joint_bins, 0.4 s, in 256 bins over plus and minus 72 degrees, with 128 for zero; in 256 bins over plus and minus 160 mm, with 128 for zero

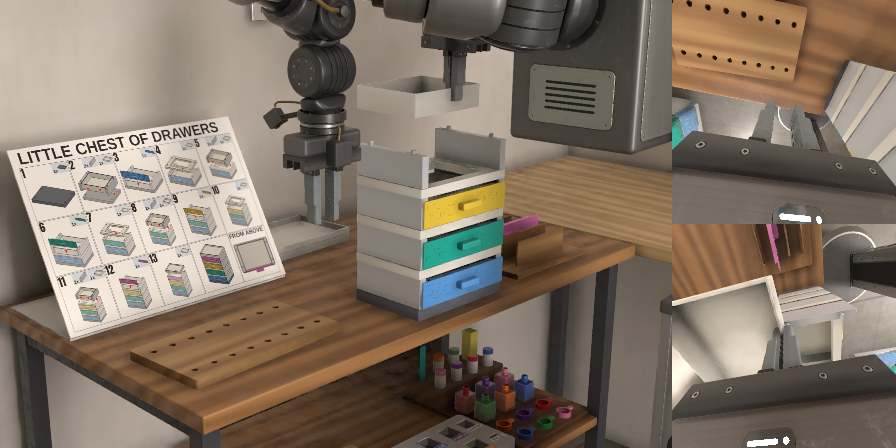R joints 118 14 -106 122 -69 18 111, 419 -94 1099, 1 0 -100, -100 6 -1, 2. L joints 103 38 -118 132 -69 -5 -3, 393 253 967, 0 0 -100, -7 -100 0, 24. Torso joints 800. Camera -587 1286 1361, 65 -71 -28, -74 -68 0

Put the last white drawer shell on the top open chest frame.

128 108 140 137 130 127 162 0 128 128 128 128 128 128 128 55 128
